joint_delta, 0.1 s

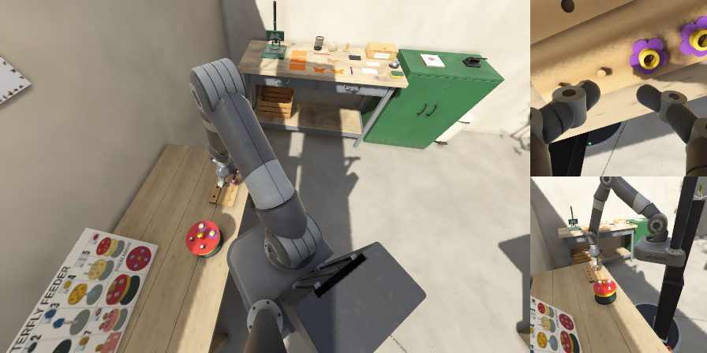R joints -3 45 -1 114 -8 25 63, 539 19 88, 0 -2 -100, 42 -91 1, 34, tips 0 -30 176, 30 125 157, 0 27 178, -30 124 157. Torso joints 868. Base. Camera 0 121 943, 46 -28 -85, -52 -85 0

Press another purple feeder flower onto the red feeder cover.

R507525482456523519529501t500501500i500500500m500499500r500500500 B500500500
